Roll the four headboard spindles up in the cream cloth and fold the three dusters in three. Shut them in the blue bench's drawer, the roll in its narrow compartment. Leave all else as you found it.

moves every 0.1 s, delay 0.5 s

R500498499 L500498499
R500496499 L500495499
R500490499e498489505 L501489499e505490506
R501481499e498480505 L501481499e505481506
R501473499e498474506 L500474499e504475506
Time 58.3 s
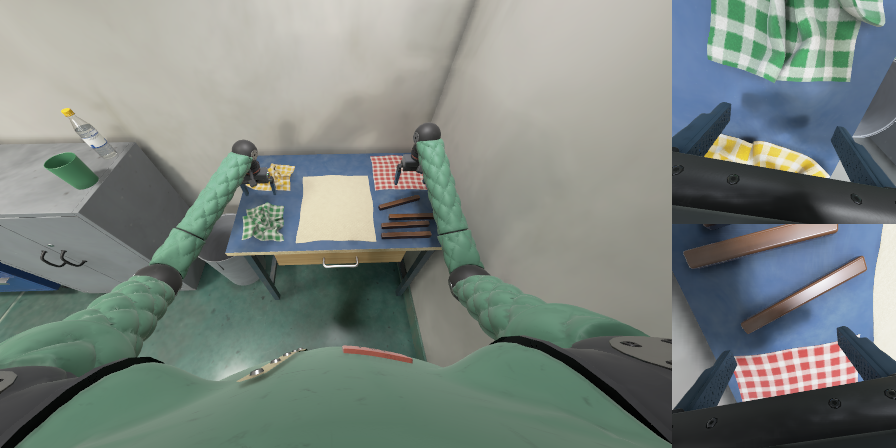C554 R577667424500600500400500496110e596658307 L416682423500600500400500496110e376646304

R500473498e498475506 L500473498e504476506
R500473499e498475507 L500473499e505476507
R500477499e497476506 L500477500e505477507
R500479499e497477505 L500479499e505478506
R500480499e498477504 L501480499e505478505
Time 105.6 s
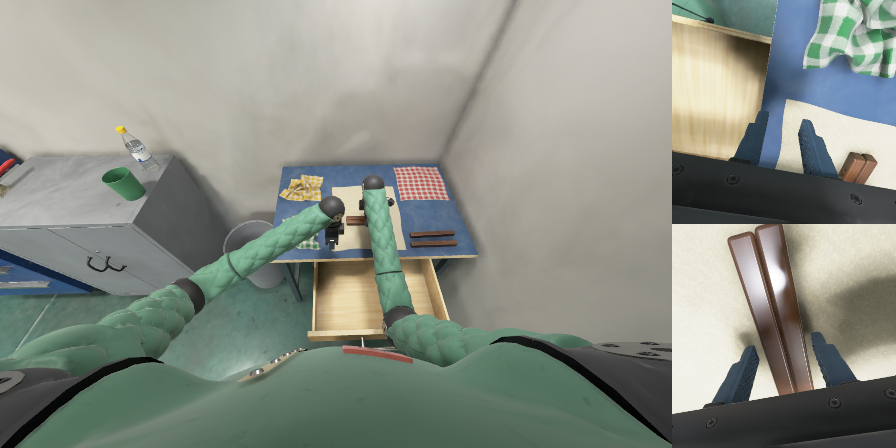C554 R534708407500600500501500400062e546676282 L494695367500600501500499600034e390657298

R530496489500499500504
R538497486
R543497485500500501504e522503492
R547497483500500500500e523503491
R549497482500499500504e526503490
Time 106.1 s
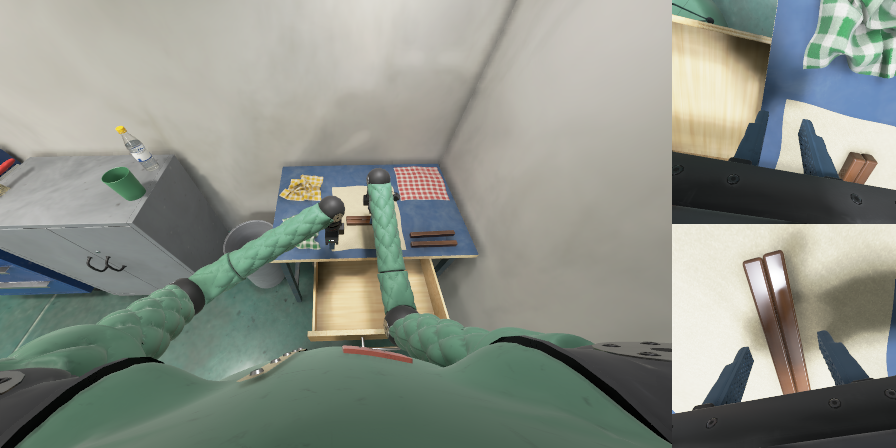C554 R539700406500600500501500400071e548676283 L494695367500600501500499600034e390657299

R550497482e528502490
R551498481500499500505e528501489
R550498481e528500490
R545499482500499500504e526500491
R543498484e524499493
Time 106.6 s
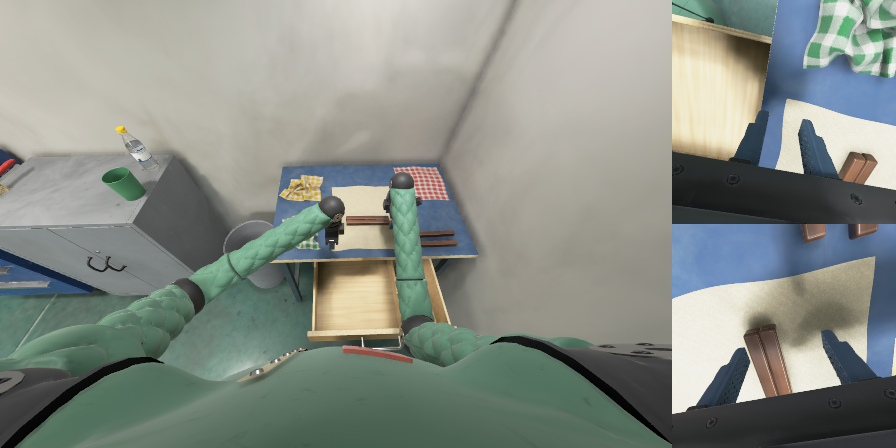C554 R560699398500600500502500400083e558678277 L494695367500600501500499600034e390657299

R538499485
R532502487
R531505487
R525509489
R518512492e507499497
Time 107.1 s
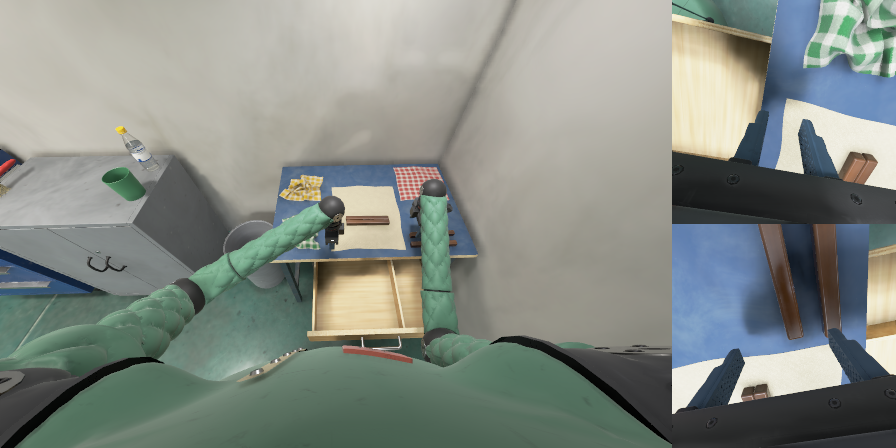C554 R586698389500600500504500400092e573680269 L494695367500600501500499600034e389657299

R509513495e501500500
R502515497e499500501
R499515499e499500502
R499515499e498500502
R499510499
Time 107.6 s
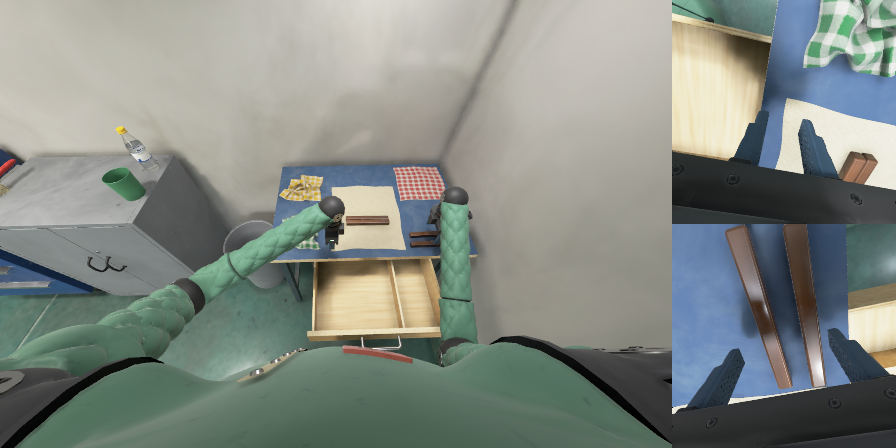C554 R602702383500600500504500400092e583680262 L494695367500600501500499600034e389657299

hold
hold
hold
hold
hold
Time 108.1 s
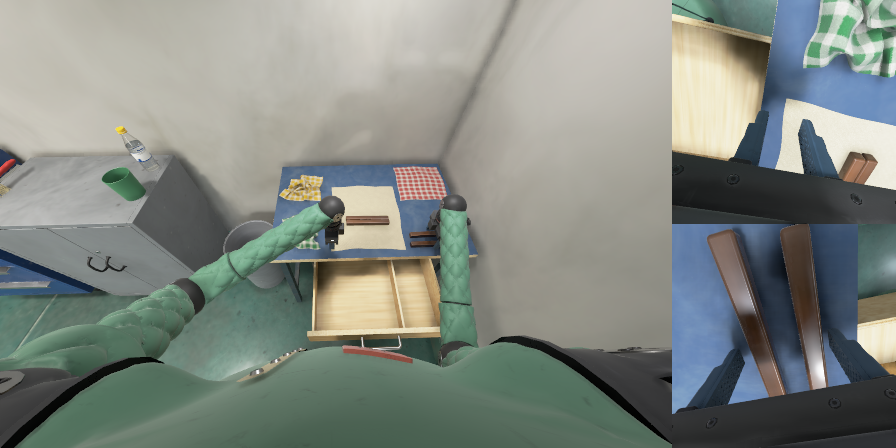C554 R604711382500600500504500400092e583680260 L494695367500600501500499600034e389657299

R498498499
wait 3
R499498499500500500494
hold
R499498499500500500494
R499498499500500500494
R499498499500500500494
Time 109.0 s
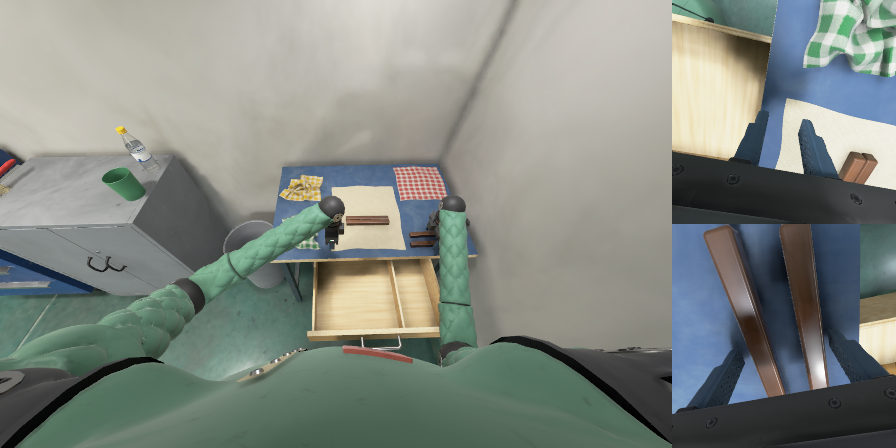C554 R603711382500600500504500400092e582680259 L494695367500600501500499600034e389657299

R500498499500500500494
R500499499500500500494
R499499499500500500494
R499498499500500499494
R499498499500500499494
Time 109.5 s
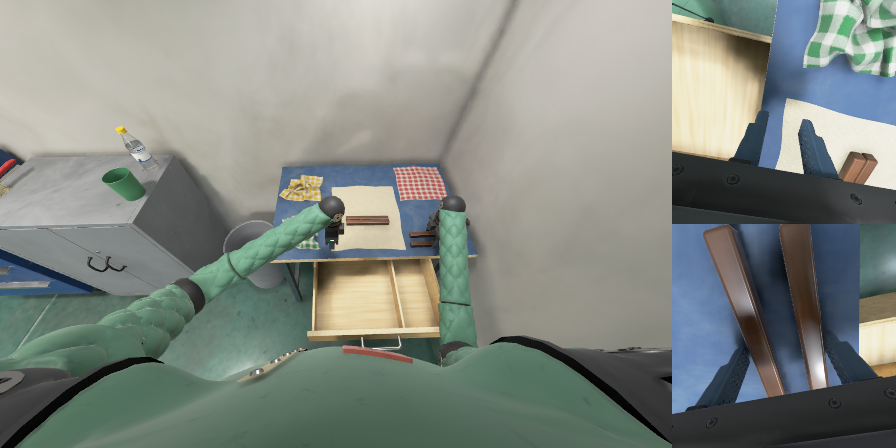C554 R603711382500600500504500400076e582680259 L494695367500600501500499600034e389657299

R499498499500500500494
R499498499500500500494
R499498500500500500494
R499498500500500500494
R499498499500500500494
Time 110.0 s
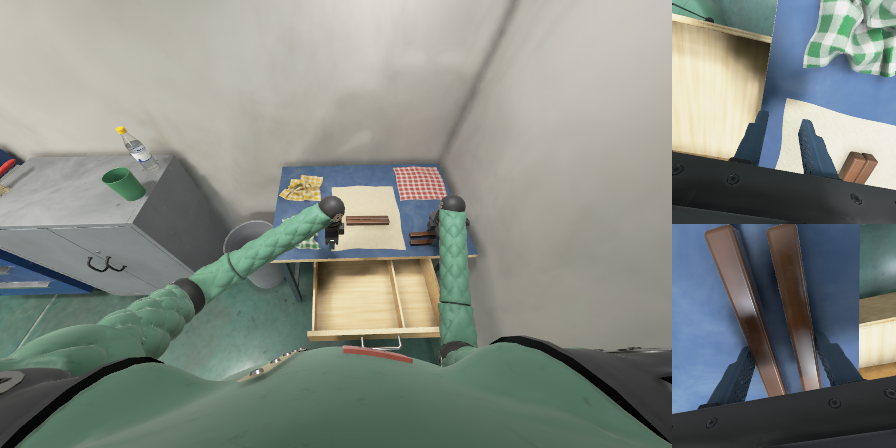C554 R603711382500600500504500400062e582680259 L494695367500600501500499600034e389657299

R500499499500500500494
R500499499501500500494
hold
R499498498500500500494
hold
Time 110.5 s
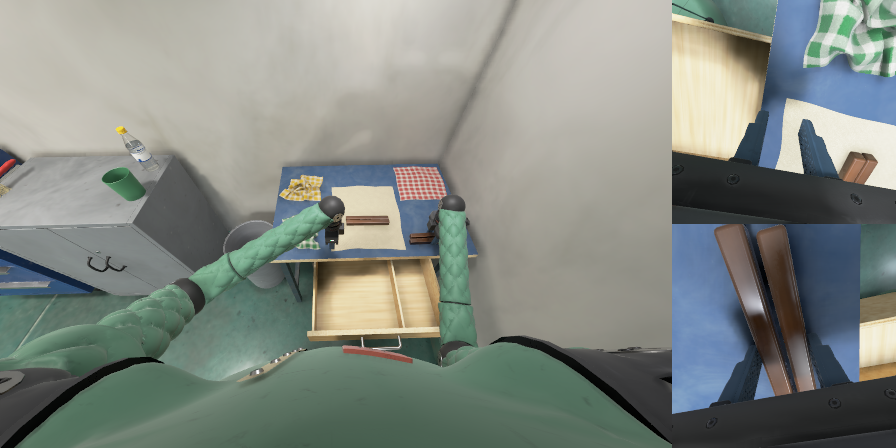C554 R603711382500600500504500400046e582680260 L494695367500600501500499600034e389657299

hold
hold
hold
hold
hold
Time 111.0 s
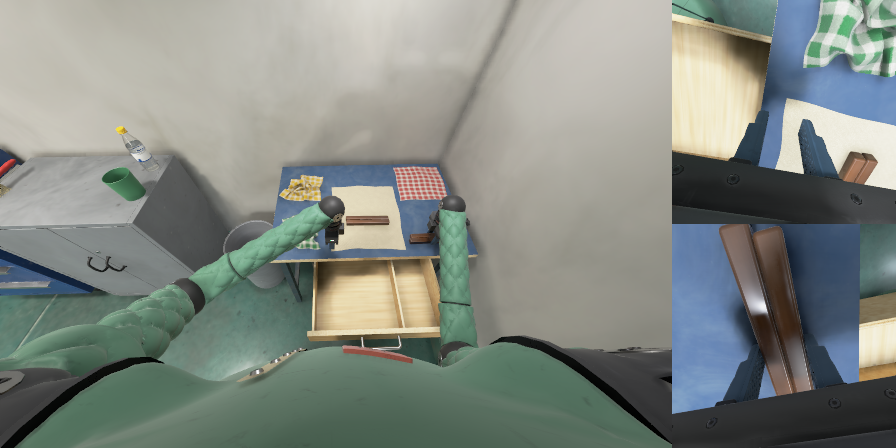C554 R603711382500600500504500400043e582680259 L494695367500600501500499600034e389657299

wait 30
R498490501
R496482502
R495479503
R493481504
R491484505e495498514
R489486506e493499514
R485489506e492499514
R481492508e490499514
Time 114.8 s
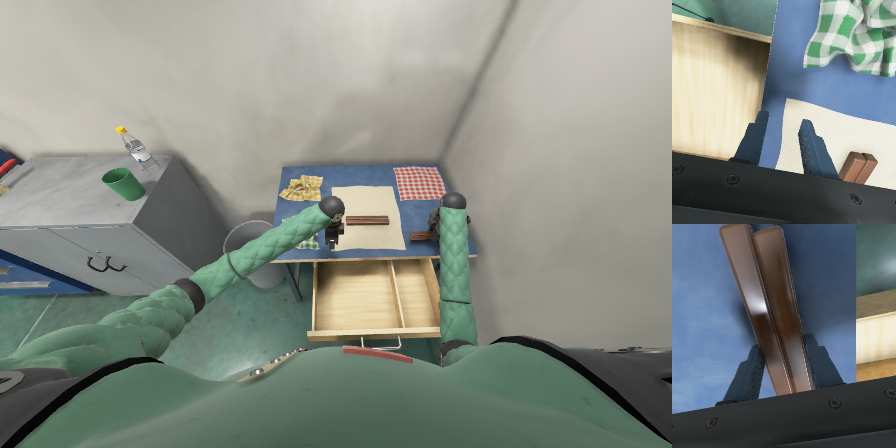C554 R602707383500600500504500400043e583680260 L494695367500600501500499600034e389657299

R475494510500501500500
R469494511
R462494513
R458495514e476498519
R456495515500501500500e473497520
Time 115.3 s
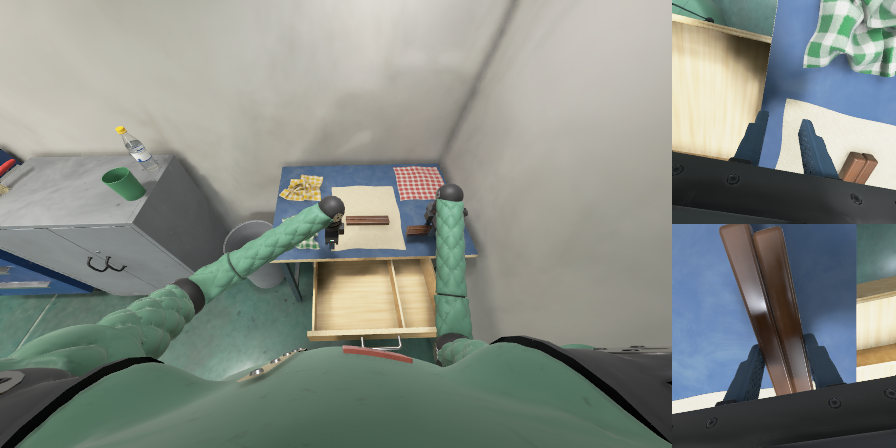C554 R597700386500600500504500400043e580679265 L494695367500600501500499600034e389657299

R454495515e473496520
R454496514e474496519
R453495514e473495519
R456496513501501500500
R458497512
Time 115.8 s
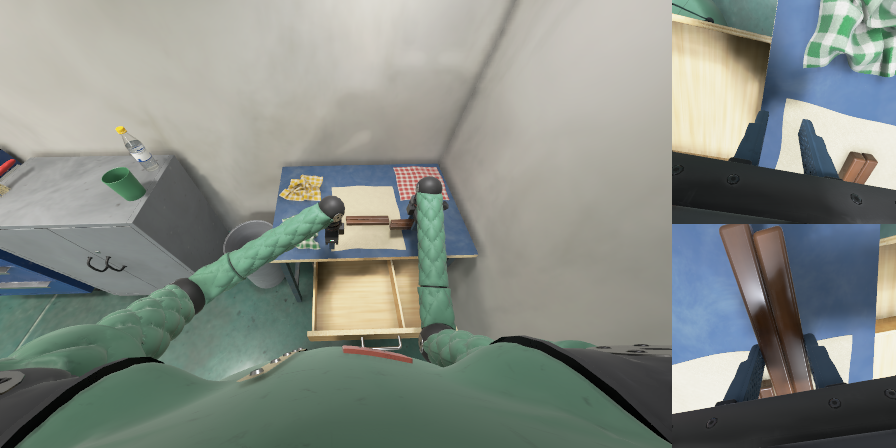C554 R578699393500600500503500400043e571679272 L494695367500600501500499600034e389657299

R465497509500501500500
R469498507
R474499506
R476500505
R478503503e484496508
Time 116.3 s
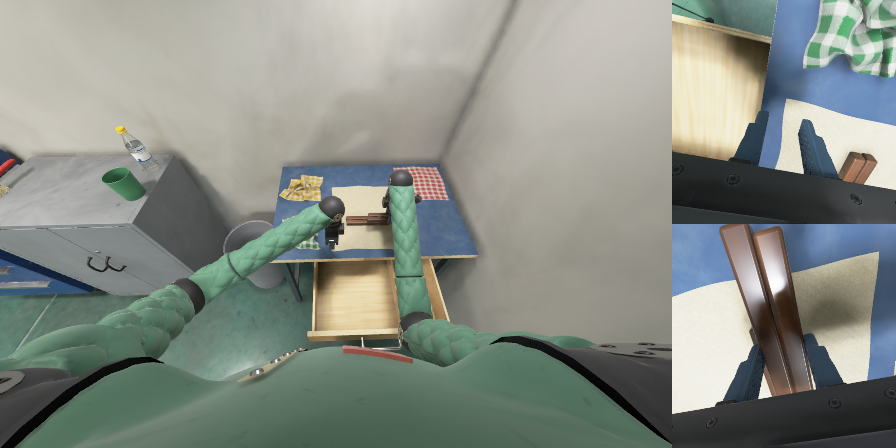C554 R555698401500600500501500400043e558678279 L494695367500600501500499600034e390657298

R481504502
R485505502
R490506501
R496507500
R499507499
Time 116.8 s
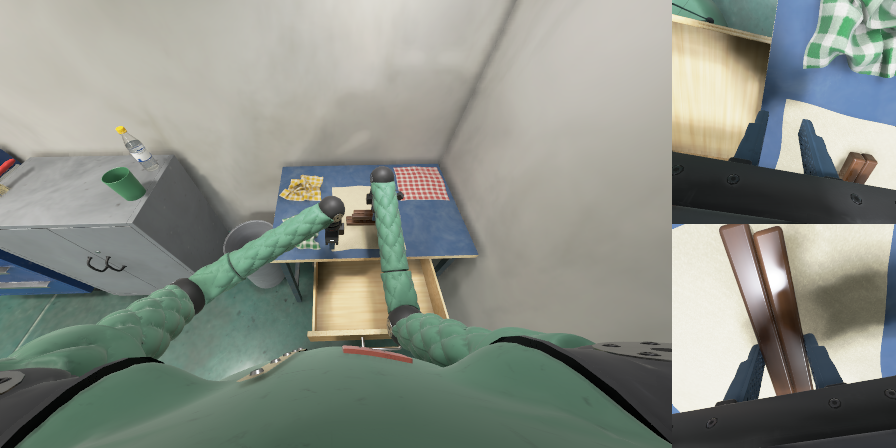C554 R540698405500600500501500400043e550676283 L494695367500600501500499600034e390657298

R501507499
R501507498
R501504499
hold
hold
